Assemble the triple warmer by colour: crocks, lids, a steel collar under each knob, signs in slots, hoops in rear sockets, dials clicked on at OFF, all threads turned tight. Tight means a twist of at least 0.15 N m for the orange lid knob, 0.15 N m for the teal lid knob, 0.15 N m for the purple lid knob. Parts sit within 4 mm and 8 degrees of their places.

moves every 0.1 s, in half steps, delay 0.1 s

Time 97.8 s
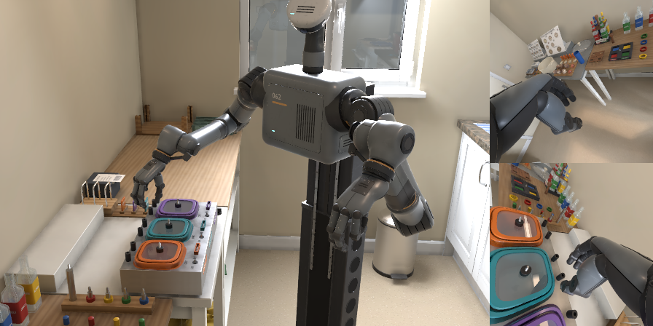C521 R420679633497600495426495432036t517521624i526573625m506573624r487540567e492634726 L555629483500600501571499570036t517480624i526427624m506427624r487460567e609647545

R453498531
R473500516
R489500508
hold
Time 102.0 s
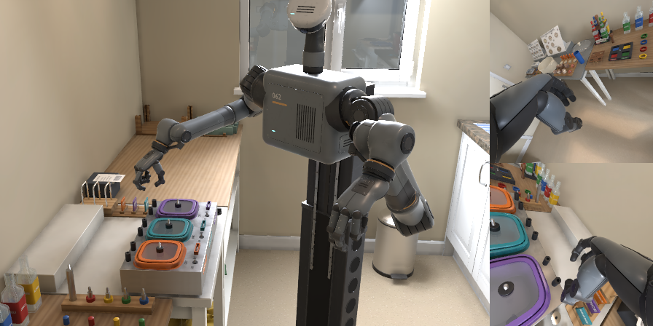C521 R419685669506599488416498446023t517520608i526574609m506544575r487540567e512624735 L555629483500600501571499570036t517480624i526427624m506427624r487460567e609647545

R507522533498506498500
R507524533498506498500
R507524531498504498500
R509526532499504496500
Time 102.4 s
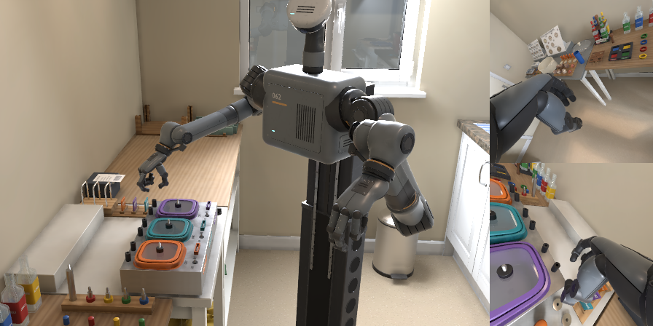C521 R420691677508599486414499449023t517519608i526573609m506544575r487540567e515623736 L555629483500600501571499570036t517480624i526427624m506427624r487460567e609647545

R508528529496504497500
R506530527498506498500
R506532525498506498500
R507534523498504498500
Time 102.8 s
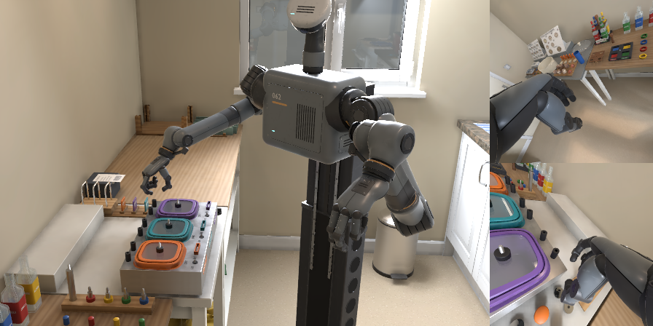C521 R422696682509598484412500452023t517519608i526573609m506544575r487540567e517623736 L555629483500600501571499570036t517480624i526427624m506427624r487460567e609647545

R505536521498502498500
R504538517
R502538512500502498500
R501538506
